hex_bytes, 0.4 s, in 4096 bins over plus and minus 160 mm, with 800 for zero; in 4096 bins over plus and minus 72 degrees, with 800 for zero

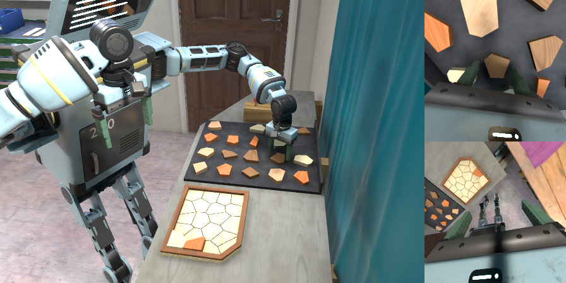R -202 430 702, 0 100 0, -63 0 -78, 110. L 240 825 1152, 1 100 0, -75 0 66, 67. Base. Camera 877, -1 55 83, 100 3 0

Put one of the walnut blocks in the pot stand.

8008008008008008000008358018B580B81280E63A800800800
